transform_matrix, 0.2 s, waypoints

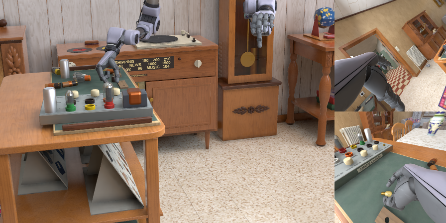R 445 -323 49, 31 48 -82, 70 -70 -15, 14, tips 15 26 124, 22 67 125, 5 44 74, -11 40 66, -27 38 59. L 455 281 250, 59 4 -80, -80 5 -59, 96, tips 15 12 123, 26 -105 124, 5 -106 125, -16 -106 122, -40 -102 103. Base. Camera 2341 486 573, -91 -27 -31, -28 96 -2
right matrix: 0.649 0.697 0.305 0.445 0.529 -0.702 0.477 -0.323 0.546 -0.148 -0.824 0.049; gripper: 0.014; thumb: 0.015 0.026 0.124; index: 0.022 0.067 0.125; middle: 0.005 0.044 0.074; ring: -0.011 0.040 0.066; little: -0.027 0.038 0.059
left matrix: -0.017 -0.804 0.595 0.455 -0.998 0.050 0.038 0.281 -0.060 -0.593 -0.803 0.250; gripper: 0.096; thumb: 0.015 0.012 0.123; index: 0.026 -0.105 0.124; middle: 0.005 -0.106 0.125; ring: -0.016 -0.106 0.122; little: -0.040 -0.102 0.103
base: 0.000 0.000 0.000

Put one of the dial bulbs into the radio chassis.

right matrix: 0.650 0.696 0.306 0.446 0.529 -0.703 0.475 -0.324 0.546 -0.147 -0.825 0.029; gripper: 0.011; thumb: 0.015 0.030 0.124; index: 0.022 0.064 0.125; ring: -0.012 0.040 0.065; little: -0.027 0.038 0.058
left matrix: -0.017 -0.804 0.594 0.455 -0.998 0.050 0.038 0.282 -0.061 -0.593 -0.803 0.250
